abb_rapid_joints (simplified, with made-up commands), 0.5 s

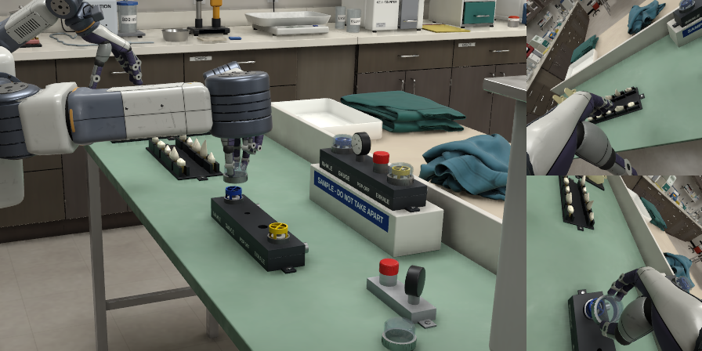R joints 98 43 -100 104 -106 53 -145, 584 -110 122, -1 -1 -100, 84 54 -1, 39, tips 15 19 124, 24 73 126, 7 73 125, -10 43 55, -22 42 50. L joints 81 56 -52 122 68 -101 56, 500 229 258, 0 0 -100, -100 0 0, 96, tips 15 12 123, 21 -106 124, 4 -106 125, -13 -107 122, -28 -104 102. Torso joints 667. Base. Camera -401 -1368 605, 62 73 -30, 77 -64 1
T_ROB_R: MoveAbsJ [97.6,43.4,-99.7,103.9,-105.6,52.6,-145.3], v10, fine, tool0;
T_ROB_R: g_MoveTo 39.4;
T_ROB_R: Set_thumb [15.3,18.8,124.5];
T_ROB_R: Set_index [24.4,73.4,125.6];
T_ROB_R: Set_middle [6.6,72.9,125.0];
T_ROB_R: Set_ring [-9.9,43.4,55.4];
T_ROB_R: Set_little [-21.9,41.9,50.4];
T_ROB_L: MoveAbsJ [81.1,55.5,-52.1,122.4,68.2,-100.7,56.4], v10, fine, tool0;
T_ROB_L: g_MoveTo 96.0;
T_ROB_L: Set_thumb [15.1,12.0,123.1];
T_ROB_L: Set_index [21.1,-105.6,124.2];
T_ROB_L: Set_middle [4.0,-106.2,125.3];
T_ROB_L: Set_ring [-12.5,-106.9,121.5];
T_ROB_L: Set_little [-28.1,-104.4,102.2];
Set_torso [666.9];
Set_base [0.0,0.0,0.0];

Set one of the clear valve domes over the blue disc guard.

T_ROB_R: MoveAbsJ [95.2,41.7,-100.2,102.5,-107.5,50.1,-145.8], v50, fine, tool0;
T_ROB_R: g_MoveTo 24.9;
T_ROB_R: Set_thumb [17.2,47.7,116.4];
T_ROB_R: Set_index [22.2,56.9,121.7];
T_ROB_R: Set_middle [6.2,58.4,120.3];
T_ROB_R: Set_ring [-10.1,43.7,55.3];
T_ROB_R: Set_little [-21.1,41.0,50.9];
T_ROB_L: MoveAbsJ [81.0,55.7,-52.1,122.4,68.3,-100.5,56.3], v10, fine, tool0;
Set_base [-0.1,-0.2,0.0];
